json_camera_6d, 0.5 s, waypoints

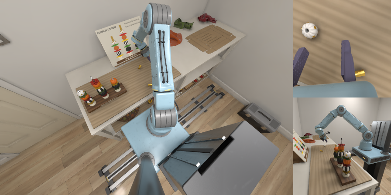R 35 -310 815, 50 58 64, -40 82 -42, 60. Camera 703, 0 -46 -89
{"arm": {"position": [0.035, -0.310, 0.815], "rotation": [0.764, 0.049, -0.643, -0.402, 0.816, -0.415], "gripper": 0.060}}

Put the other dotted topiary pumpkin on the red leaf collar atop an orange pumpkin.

{"arm": {"position": [0.106, -0.327, 0.869], "rotation": [0.765, 0.054, -0.641, -0.411, 0.808, -0.422], "gripper": 0.060}}
